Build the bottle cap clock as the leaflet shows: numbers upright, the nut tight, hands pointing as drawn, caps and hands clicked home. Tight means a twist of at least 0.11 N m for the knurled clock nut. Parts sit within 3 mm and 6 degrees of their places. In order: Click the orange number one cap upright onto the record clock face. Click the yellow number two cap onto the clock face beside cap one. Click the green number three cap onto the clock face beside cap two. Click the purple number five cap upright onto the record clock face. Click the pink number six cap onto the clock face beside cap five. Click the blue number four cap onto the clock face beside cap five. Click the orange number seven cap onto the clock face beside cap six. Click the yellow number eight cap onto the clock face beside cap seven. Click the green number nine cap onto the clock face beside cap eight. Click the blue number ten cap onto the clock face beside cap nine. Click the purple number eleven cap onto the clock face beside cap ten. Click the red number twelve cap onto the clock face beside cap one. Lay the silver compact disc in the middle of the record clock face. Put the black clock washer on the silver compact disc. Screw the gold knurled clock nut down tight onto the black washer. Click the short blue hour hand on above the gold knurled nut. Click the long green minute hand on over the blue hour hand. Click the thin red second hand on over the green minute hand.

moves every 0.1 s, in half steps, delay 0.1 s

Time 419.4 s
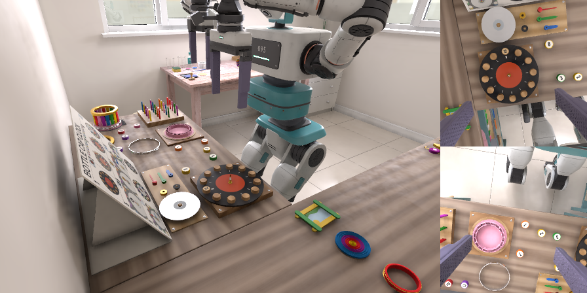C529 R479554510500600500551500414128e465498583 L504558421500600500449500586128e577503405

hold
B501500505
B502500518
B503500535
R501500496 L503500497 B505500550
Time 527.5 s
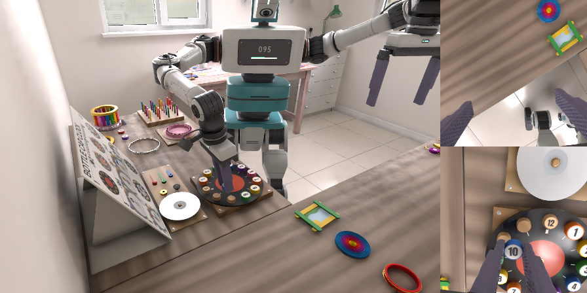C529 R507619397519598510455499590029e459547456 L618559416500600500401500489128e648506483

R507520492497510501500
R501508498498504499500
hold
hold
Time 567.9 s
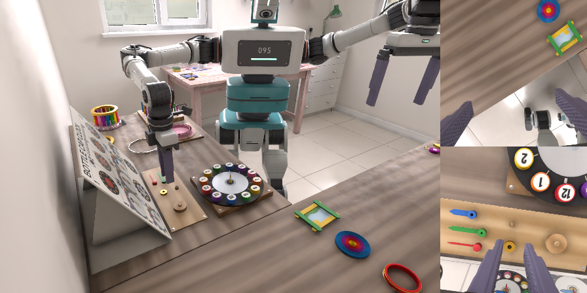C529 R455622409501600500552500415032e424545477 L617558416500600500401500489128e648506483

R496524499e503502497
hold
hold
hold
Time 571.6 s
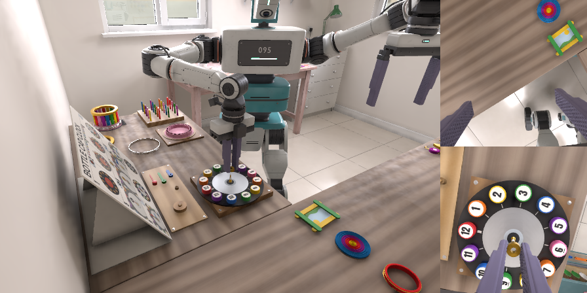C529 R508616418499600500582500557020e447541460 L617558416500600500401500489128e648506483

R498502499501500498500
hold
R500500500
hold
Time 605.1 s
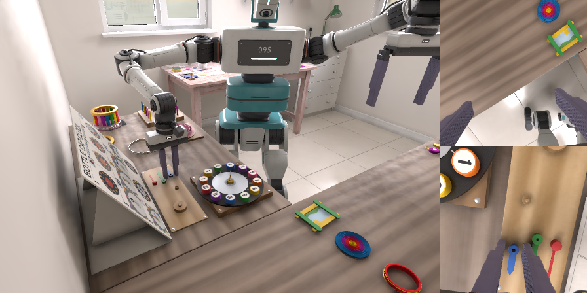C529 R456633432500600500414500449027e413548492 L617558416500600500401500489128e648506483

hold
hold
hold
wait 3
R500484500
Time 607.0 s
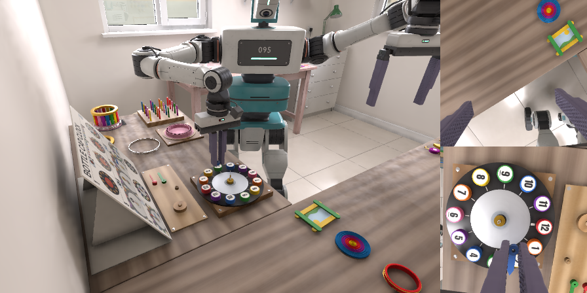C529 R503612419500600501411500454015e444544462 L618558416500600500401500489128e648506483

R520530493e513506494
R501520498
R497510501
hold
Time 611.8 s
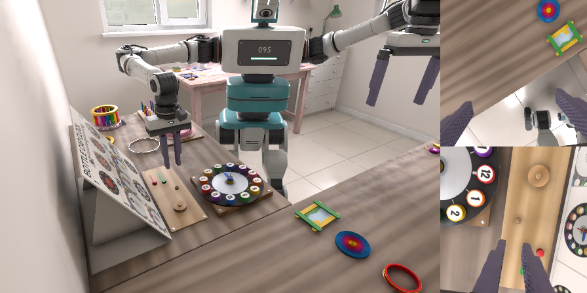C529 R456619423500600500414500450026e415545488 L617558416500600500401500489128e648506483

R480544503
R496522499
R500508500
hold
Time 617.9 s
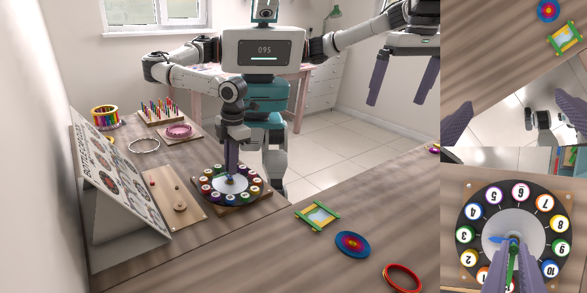C529 R508618418500600501548501412015e447546461 L617558416500600500401500489128e648506483

hold
hold
R500502500
R499504502498500499500
R499510502e497498501
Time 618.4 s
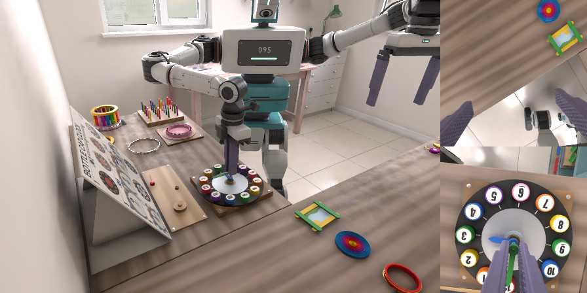C529 R508618418500600500547500412015e446546461 L618558416500600500401500489128e648506483

R500512500
R500512500
R500514500
hold
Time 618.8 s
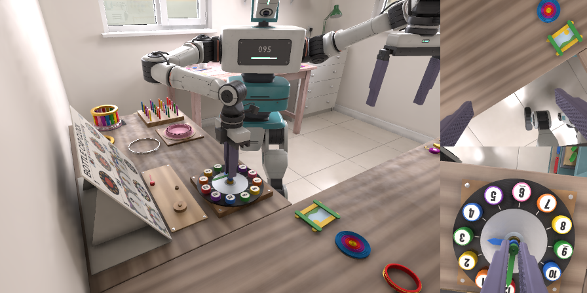C529 R508621418500600500548500412015e446546461 L618559416500600500401500489128e648506483

hold
hold
R500504500
R500508500
R500508500
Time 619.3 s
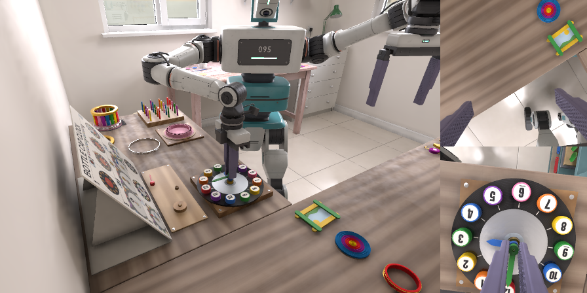C529 R508621418500600500548500412015e446546461 L618558416500600500401500489128e648506483

hold
hold
R500510500
R500518500
R500520500
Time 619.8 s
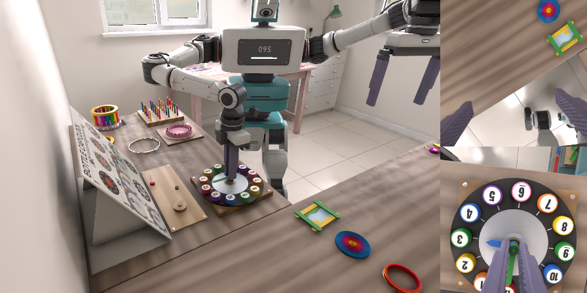C529 R508622418500600500547499412015e447547461 L617558416500600500401500489128e648506483

R500522500
hold
hold
R500512500
R500504500500500500511
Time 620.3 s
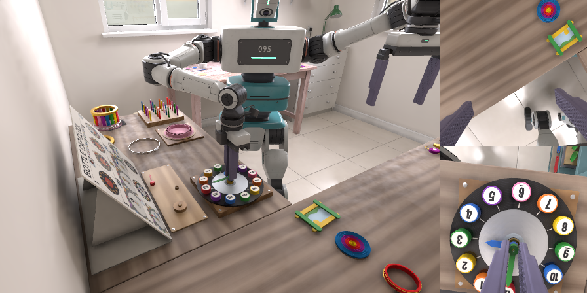C529 R508622418500600500548500412015e447547461 L617558416500600500401500489128e648506483

R500502500
hold
hold
R500496500
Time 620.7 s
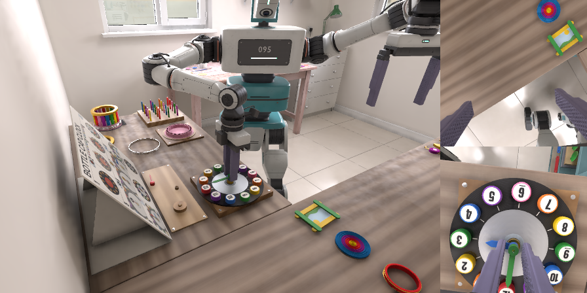C529 R508623418500600500548500412026e447547461 L618558416500600500401500489128e648506483

R500484500
R496468500500502500500
R474456501500520500500
R447452503500540500500
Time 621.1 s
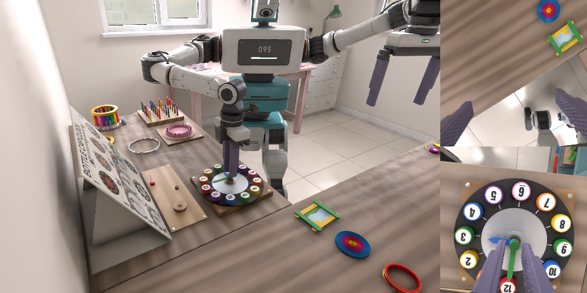C529 R507618418500600499545499411026e446545461 L618558416500600500401500489128e648506483

R415470504502558501500
R392490503501570498500
R382500506501576498500
R382502506502576501497
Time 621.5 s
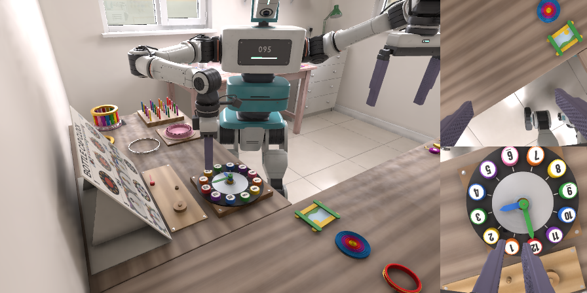C529 R484612419501600499493499400026e429543472 L617558416500600500401500489128e648506483

R382502506502576501500
R383504504499576502500e446492556
R383512504499576502500
R389524504500574500500
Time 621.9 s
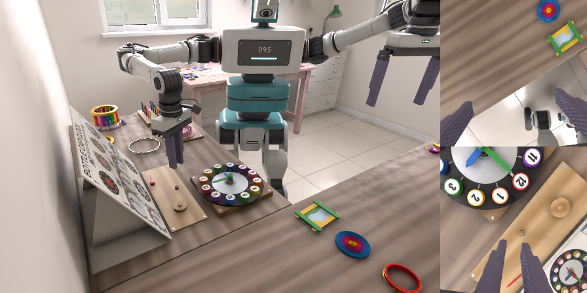C529 R461613420500600499445500416023e420542481 L617559416500600500401500489128e648506483

R407544503500570500500
R430560503501562503500
R461554502501544503500
R487538501500526500500
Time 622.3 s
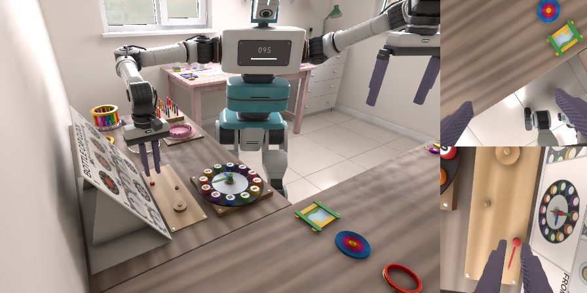C529 R443623421500600500412500453023e415545489 L617558416500600500401500489128e648506483

R498518499498512499500
hold
R500500500499500502500
hold
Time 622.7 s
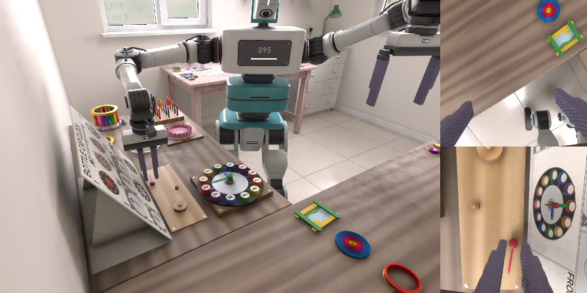C529 R442627421500600500408500461023e414547490 L617558416500600500401500489128e648506483

hold
R503512499
R503524497
R501528498
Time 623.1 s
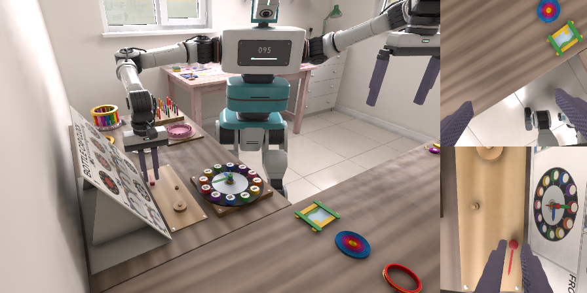C529 R442628420500600500408500460023e414547489 L617558416500600500401500489128e648506483

R500526500501500498500
R500516500
R500506500500500500500
hold
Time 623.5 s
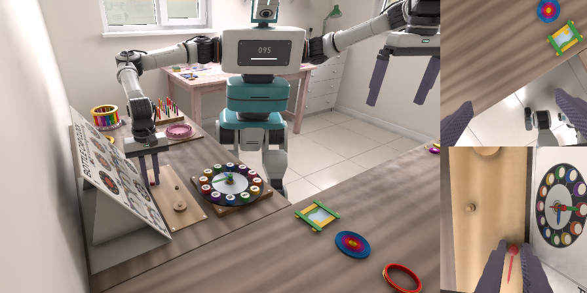C529 R442633420500600500408500461023e415549488 L617558416500600500401500489128e648506483

R502498501500500500485
hold
R500500500
hold
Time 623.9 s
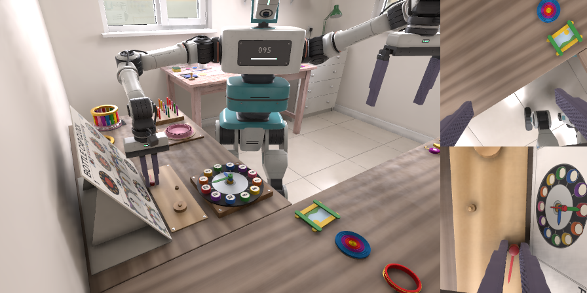C529 R443633420500600500408500461015e415549488 L617558416500600500401500489128e648506483

hold
hold
R500484500
R501462498500502500500
R505430498500512500500
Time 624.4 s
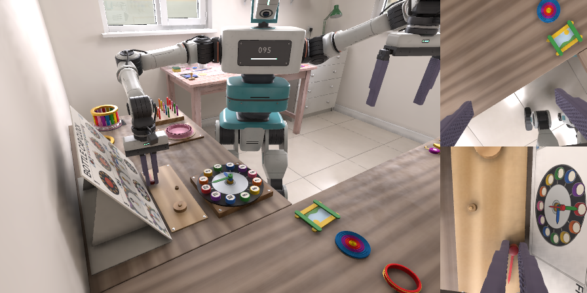C529 R443629420500600500408500461015e415548489 L617558416500600500401500489128e648506483

R517410500500524500500
R554420499500546500500e509468482
R591446497502564501500e528478460
R614472494502572501500e537492450
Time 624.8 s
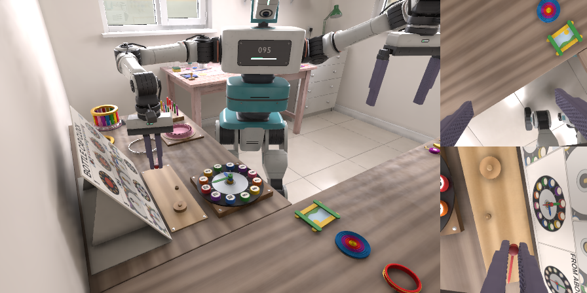C529 R454613420500600500400500493015e417542485 L617558416500600500401500489128e648506483

R622492495500574500500e545498444
R624500496500574500500
R624500496501574498500
R624500496501574498500
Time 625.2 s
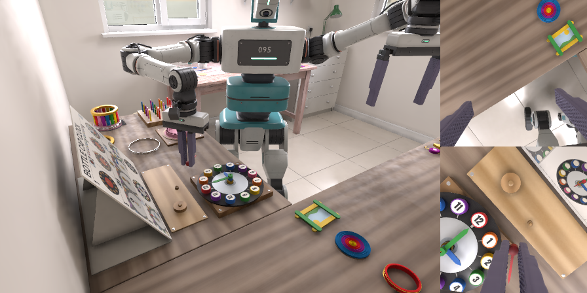C529 R481612419500600500411499546015e429542473 L617558416500600500401500489128e648506483

R622500495498574499500
R614508494498570499500
R598516497500562500500
R558524499501540498500
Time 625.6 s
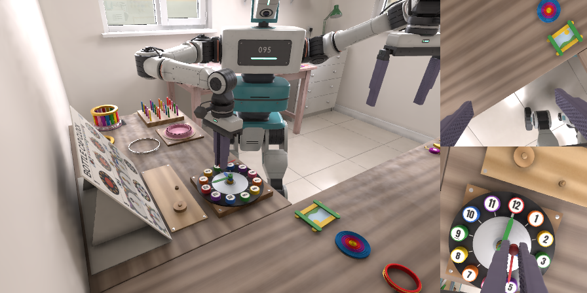C529 R503613418500600500441500581015e441543464 L618558416500600500401500489128e648506483

R520530499499518497500
R503522499
R498510499500502500500
hold
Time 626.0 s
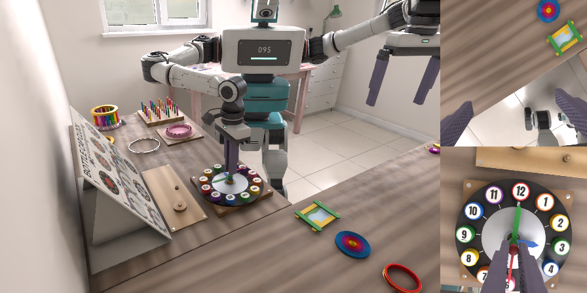C529 R508617418501600500453500588015e446546461 L617558416500600500401500489128e648506483

R500500500
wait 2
R498502499
R496504499
R498510499
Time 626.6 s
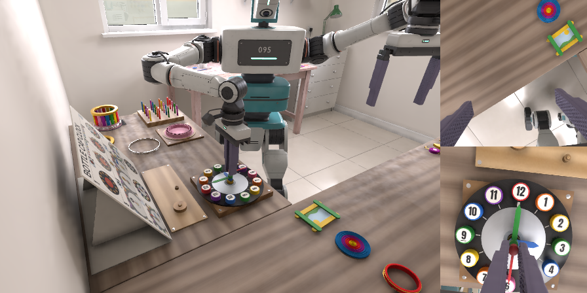C529 R508618418500600500453500588015e446546461 L617558416500600500401500489128e648506483

R500514500
R500510500
hold
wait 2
R500510500
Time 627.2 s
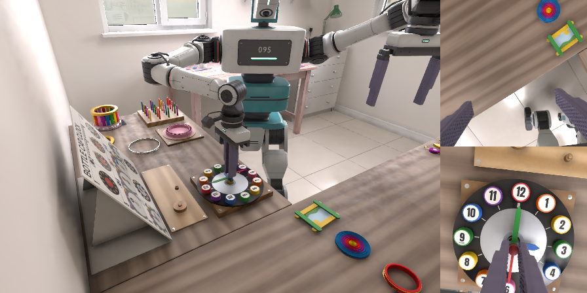C529 R508620418500600500453500588015e446547461 L617558416500600500401500489128e648506483

R500516500
R500520500
R500522500500500500500
hold
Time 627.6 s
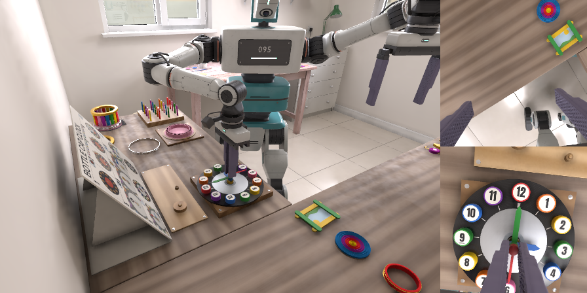C529 R508620418500600500453500588015e446547461 L617558416500600500401500489128e648506483

hold
R500512500
R500502500500500500511
R500500500
hold
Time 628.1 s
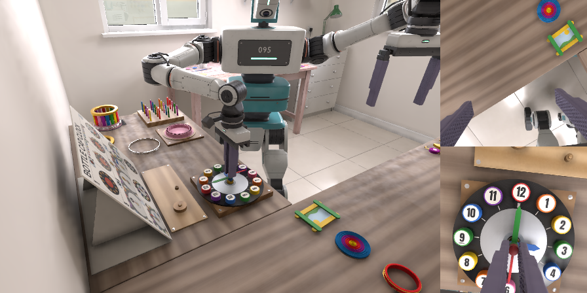C529 R508620418500600500453500588015e446547461 L618559416500600500401500489128e648506483

hold
hold
hold
R500498500
R500484500
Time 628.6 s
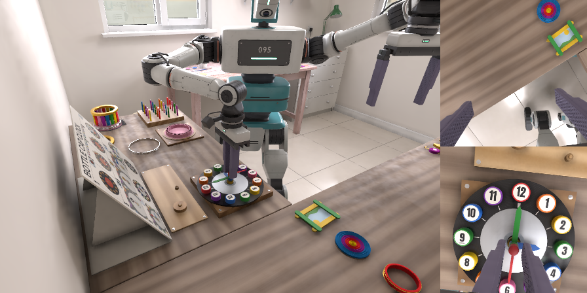C529 R508620418500600500453500588026e446547461 L617558416500600500401500489128e648506483

R500464504500498500513
R500440523500496500500e488464504
R499428547500492500516
R496442578500490500500
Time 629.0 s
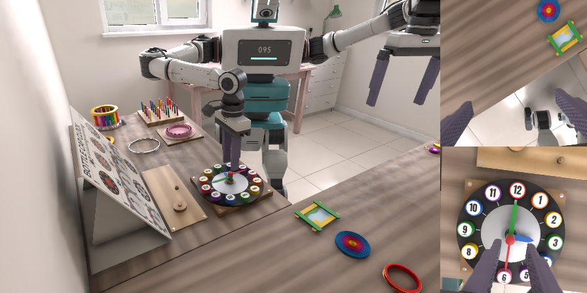C529 R508608423500600499450501587055e443540462 L618558416500600500401500489128e648506483

R496468606502488501516
R495488618502488501500
R496498621502488501514
R496502616503488499500
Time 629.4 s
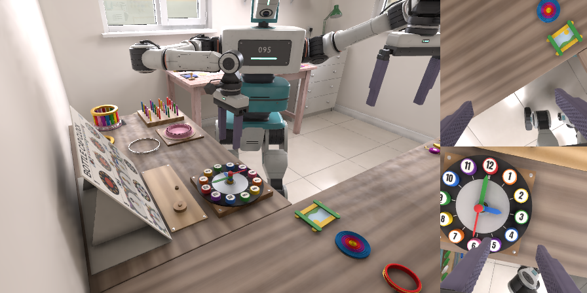C529 R507604447500600498442501582085e434539468 L617558416500600500401500489128e648506483

R496506606503490499505
R498514577504492501500
R501520543
R500516517503498499500
